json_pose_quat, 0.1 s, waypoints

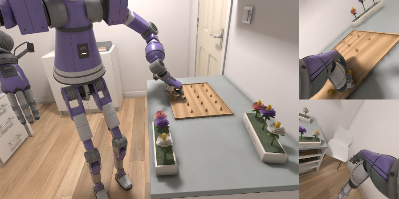R 379 -302 273, 0 0 -100, 100 0 0, 96, tips 15 -12 123, 21 106 124, 4 106 125, -13 107 122. L 286 401 12, 0 1 -100, -75 -66 -1, 5, tips 17 -32 106, 18 -59 108, 6 -44 74, -10 -40 66. Base. Camera 994 -301 542, -72 52 -47, 61 79 -6
{"right": {"position": [0.379, -0.302, 0.273], "rotation": [0.000, -0.707, -0.707, 0.000], "gripper": 0.096, "thumb": [0.015, -0.012, 0.123], "index": [0.021, 0.106, 0.124], "middle": [0.004, 0.106, 0.125], "ring": [-0.013, 0.107, 0.122]}, "left": {"position": [0.286, 0.401, 0.012], "rotation": [0.004, -0.912, 0.410, 0.000], "gripper": 0.005, "thumb": [0.017, -0.032, 0.106], "index": [0.018, -0.059, 0.108], "middle": [0.006, -0.044, 0.074], "ring": [-0.010, -0.040, 0.066]}, "base": [0.000, 0.000, 0.000]}

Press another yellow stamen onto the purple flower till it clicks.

{"left": {"rotation": [0.004, -0.911, 0.412, 0.001], "gripper": 0.000, "thumb": [0.018, -0.038, 0.103], "index": [0.019, -0.052, 0.105], "middle": [0.006, -0.044, 0.071], "ring": [-0.010, -0.040, 0.063]}}
